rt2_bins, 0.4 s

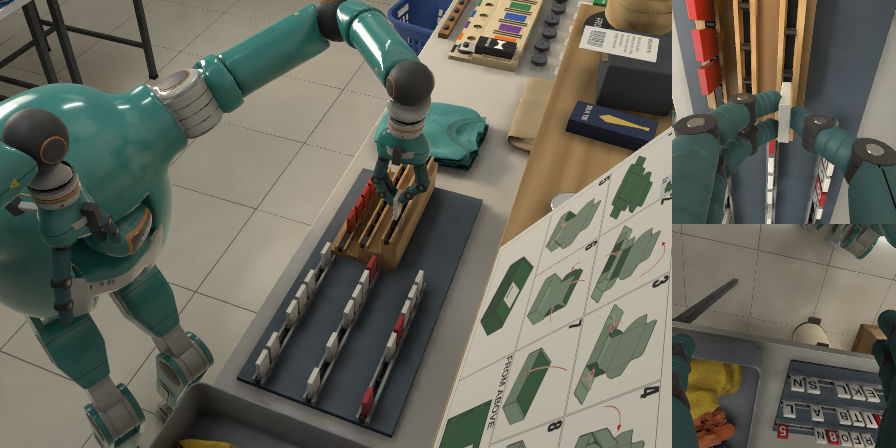R 304 -109 250, -1 1 -100, -59 81 1, 126, tips 0 -75 146, 12 74 147, -12 74 147. L 444 409 149, -1 0 -100, 93 38 -1, 2, tips 0 11 145, 12 -9 147, -12 -9 147. Camera 992 -318 963, -50 51 -70, 72 70 0

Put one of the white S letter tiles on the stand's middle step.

0 128 128 128 128 128 128 0 128 128 128 128 128 128 128 128 128 83 188 127 126 128 128 255 128 128 128 128 128 128 128 128 128
